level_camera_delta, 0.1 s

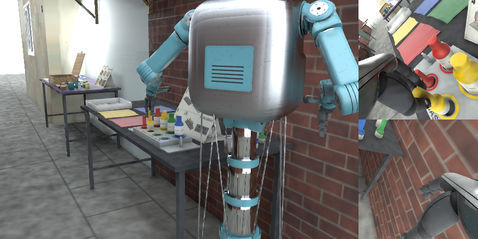R 596 352 1331, 0 100 0, 40 0 91, 96, tips 15 -12 123, 21 106 124, 4 106 125. L -166 386 1877, 0 100 0, 45 0 -89, 15, tips 14 -29 124, 21 -59 126, 4 -60 125. Base. Camera 532, 0 22 98, 100 0 0

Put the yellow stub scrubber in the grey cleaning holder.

R500500500 L500502500500500500485t501490498i499507498m500503499 B500500500
